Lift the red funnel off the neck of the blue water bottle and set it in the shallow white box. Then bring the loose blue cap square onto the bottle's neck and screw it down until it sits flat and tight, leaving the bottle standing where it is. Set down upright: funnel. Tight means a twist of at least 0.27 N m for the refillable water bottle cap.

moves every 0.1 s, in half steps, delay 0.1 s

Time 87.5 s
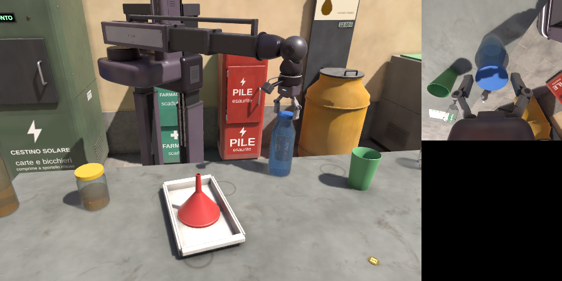C527 R561581458500600500438500579061e540532472

R500476500e500476500
R500478500e500478500
hold
R498498499
hold
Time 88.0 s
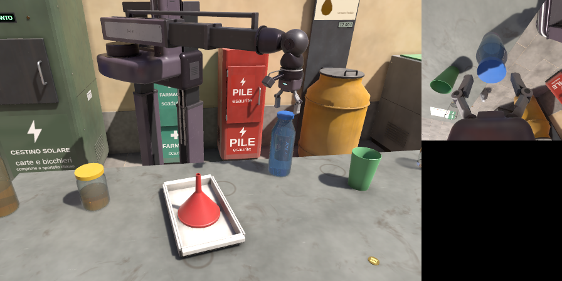C527 R561577458500600500438500579061e541528472

hold
R500500500500500500472
hold
hold
hold
hold
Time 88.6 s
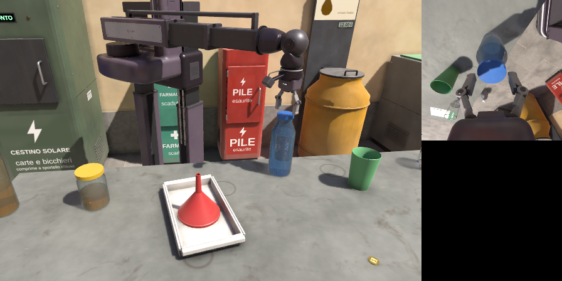C527 R561577458500600500438500579041e541528472

hold
hold
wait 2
R500504500
R500510500
R500510500
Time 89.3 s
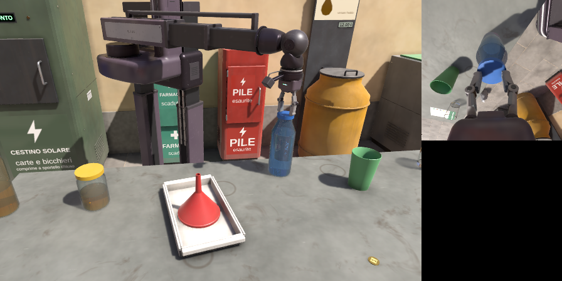C527 R561577458500600500438500579033e541528472

hold
R501504498502500501496
hold
R501504498502500501495
hold
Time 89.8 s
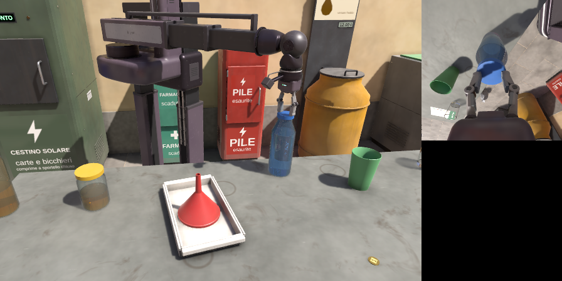C527 R561577458501600499438501579035e541529472

hold
R501504498502516501500
R501504498502534501500
R501504498502560501500
R501504498502584501500
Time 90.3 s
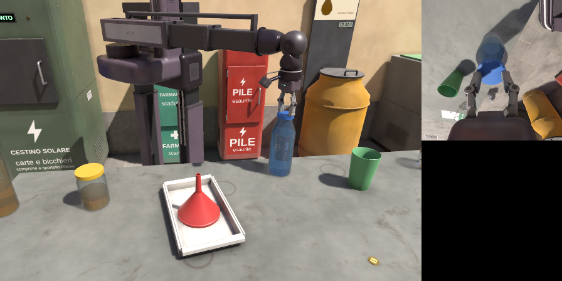C527 R561578458501600499460501591035e541529472

R500504500502596501500
R498504499502596501500
R498504499503596500500
R498504499503596500490
R500504500502596501500
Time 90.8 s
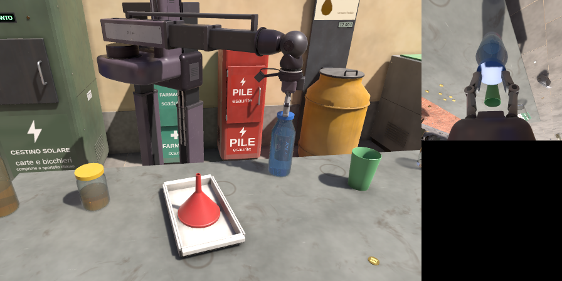C527 R561578458501600499537501593034e541529472

R500504500502598501500
R500504500502596501495
R500504500503596500500
R500504500503598500500
R500504500502598501500
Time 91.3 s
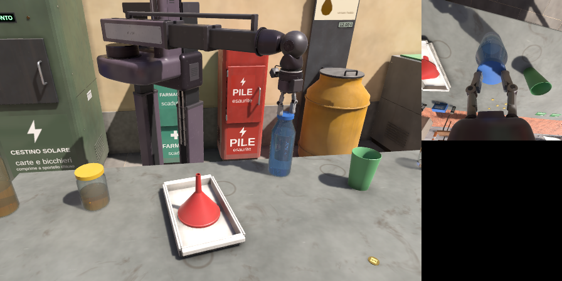C527 R561578457500600499596500529031e541529472

R500504500502596501500
R502504501502596501507
R502504501500592500500
R502502501500578500500
R502502501502562501500
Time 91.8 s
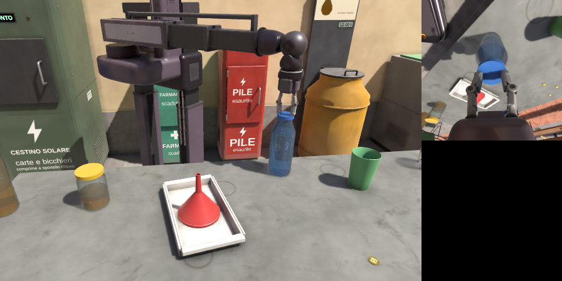C527 R561578458500600499580499441031e541529472

R502502501502546501500
R502502501500530500500
hold
R503504500501506498509
hold
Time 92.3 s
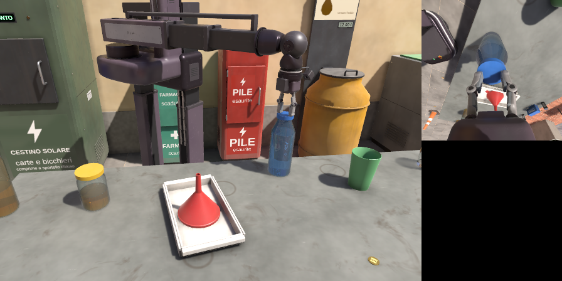C527 R561578458500600499565500424030e541529472

R503502500502502501508
R504502498502502501507
hold
hold
hold
R503504500
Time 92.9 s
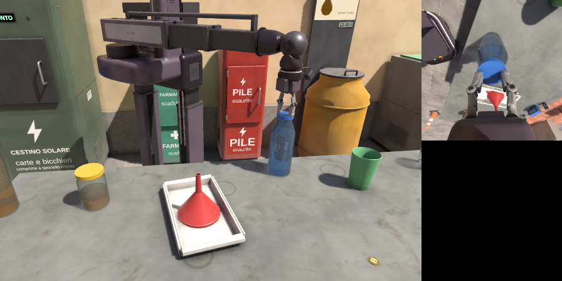C527 R561578458500600500564500423030e541529472

R503506500
hold
hold
R504504498502516501500
R504504498502534501500
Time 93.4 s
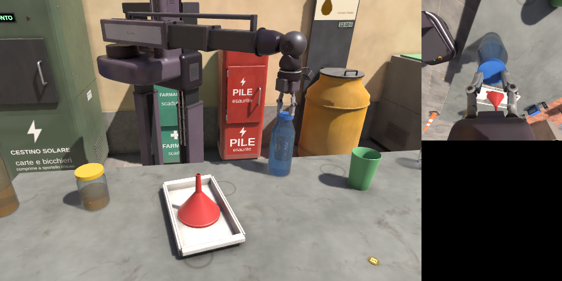C527 R561578458500600499563499422031e540530472

R504504498502546501500
R504504498502550501500
R504504498502546501500
R504504498502540501500
R504504498503536500500
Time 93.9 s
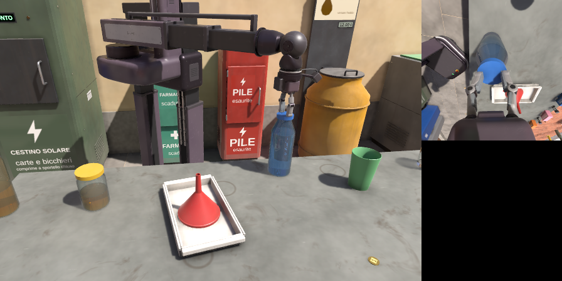C527 R561578458500600499530499405031e541530472

R503504497503530500500
R504504495500520500500
hold
hold
R504504495502504501538
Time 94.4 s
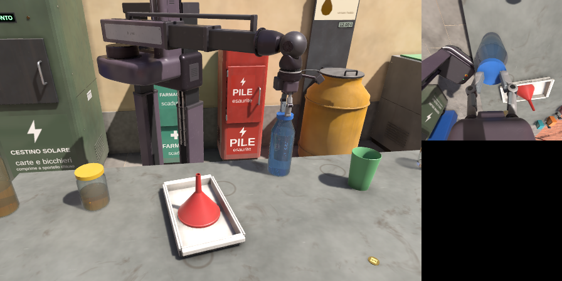C527 R561578458500600499515499401030e540530472

hold
hold
hold
hold
R499496502
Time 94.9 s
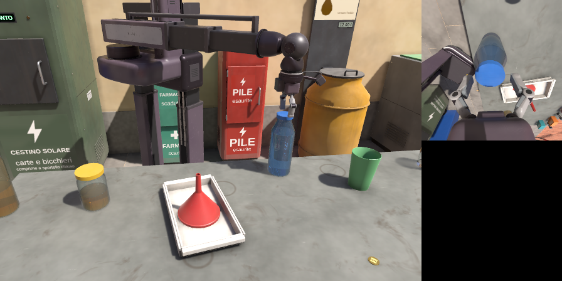C527 R561579458499600500513500401068e541530472

hold
hold
hold
R500496500
R500482500e499482502
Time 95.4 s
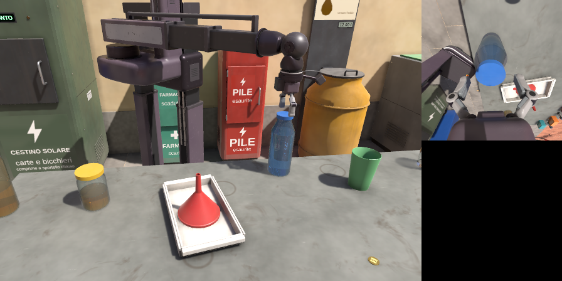C527 R561578458499600500513500401070e541529472

R500464500e499466502
R498452499e497456500
R498452499e497456500
R500458500e499458502
R500472500e499472502
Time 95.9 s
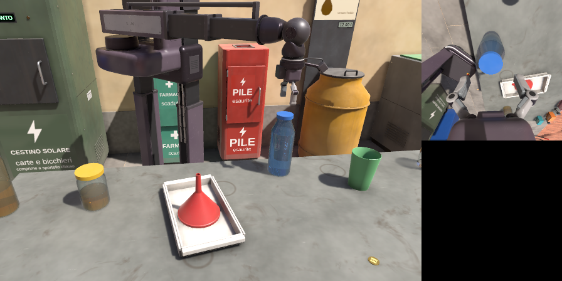C527 R561567458499600500513500401070e541518472

hold
hold
hold
hold
hold
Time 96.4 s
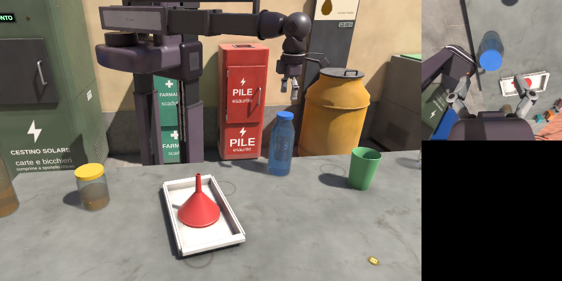C527 R561566458499600500513500401070e541517472

hold
hold
hold
hold
hold
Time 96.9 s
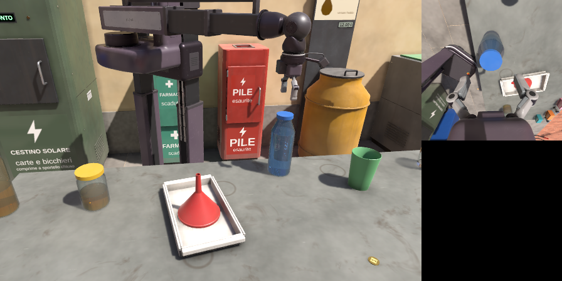C527 R561566458499600500513500401070e541517472

hold
hold
hold
hold
hold
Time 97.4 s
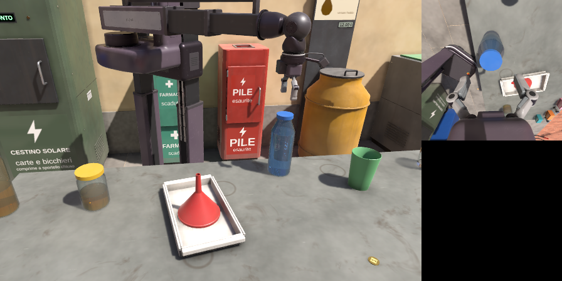C527 R561566458499600500513500401070e541517472

done
